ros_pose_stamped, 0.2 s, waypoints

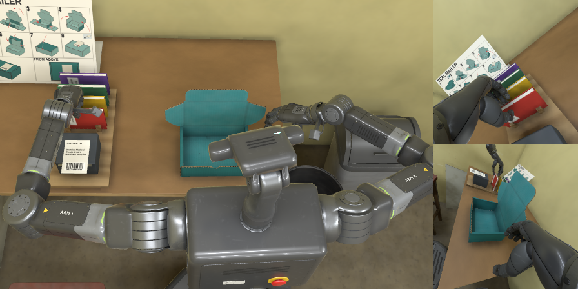R 407 -162 953, -8 18 -98, 57 82 10, 72, tips 15 3 125, 21 90 126, 4 90 126, -13 91 122, -27 91 109. L 531 455 940, 15 -1 -99, -99 5 -15, 24, tips 15 -26 124, 21 -66 126, 4 -66 126, -13 -67 121, -28 -69 109. Base. Camera -437 170 2420, 48 -8 -87, -7 -100 5
right_pose: {position: {x: 0.4073, y: -0.1618, z: 0.9533}, orientation: {x: -0.293, y: -0.951, z: -0.075, w: 0.068}}
right_gripper: {position: 0.0724}
right_thumb: {thumb_x: 0.0148, thumb_y: 0.0030, thumb_z: 0.1246}
right_index: {index_x: 0.0211, index_y: 0.0905, index_z: 0.1255}
right_middle: {middle_x: 0.0040, middle_y: 0.0903, middle_z: 0.1258}
right_ring: {ring_x: -0.0127, ring_y: 0.0910, ring_z: 0.1218}
right_little: {little_x: -0.0269, little_y: 0.0910, little_z: 0.1085}
left_pose: {position: {x: 0.5315, y: 0.4553, z: 0.9404}, orientation: {x: -0.686, y: 0.723, z: -0.053, w: 0.051}}
left_gripper: {position: 0.0242}
left_thumb: {thumb_x: 0.0148, thumb_y: -0.0264, thumb_z: 0.1243}
left_index: {index_x: 0.0207, index_y: -0.0656, index_z: 0.1257}
left_middle: {middle_x: 0.0040, middle_y: -0.0656, middle_z: 0.1256}
left_ring: {ring_x: -0.0126, ring_y: -0.0673, ring_z: 0.1215}
left_little: {little_x: -0.0276, little_y: -0.0691, little_z: 0.1091}
base: {forward: 0.0000, left: 0.0000, turn_left: 0.000}

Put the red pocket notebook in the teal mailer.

right_pose: {position: {x: 0.4074, y: -0.1617, z: 0.9533}, orientation: {x: -0.293, y: -0.951, z: -0.076, w: 0.068}}
right_thumb: {thumb_x: 0.0149, thumb_y: 0.0031, thumb_z: 0.1246}
right_index: {index_x: 0.0210, index_y: 0.0907, index_z: 0.1255}
right_middle: {middle_x: 0.0040, middle_y: 0.0905, middle_z: 0.1258}
right_ring: {ring_x: -0.0126, ring_y: 0.0906, ring_z: 0.1218}
right_little: {little_x: -0.0274, little_y: 0.0922, little_z: 0.1080}
left_pose: {position: {x: 0.5328, y: 0.4555, z: 0.9263}, orientation: {x: -0.691, y: 0.721, z: -0.039, w: 0.035}}
left_gripper: {position: 0.0152}
left_thumb: {thumb_x: 0.0148, thumb_y: -0.0304, thumb_z: 0.1243}
left_index: {index_x: 0.0207, index_y: -0.0595, index_z: 0.1257}
left_middle: {middle_x: 0.0040, middle_y: -0.0594, middle_z: 0.1257}
left_ring: {ring_x: -0.0126, ring_y: -0.0622, ring_z: 0.1215}
left_little: {little_x: -0.0276, little_y: -0.0640, little_z: 0.1091}
base: {forward: -0.0002, left: 0.0001, turn_left: 0.000}
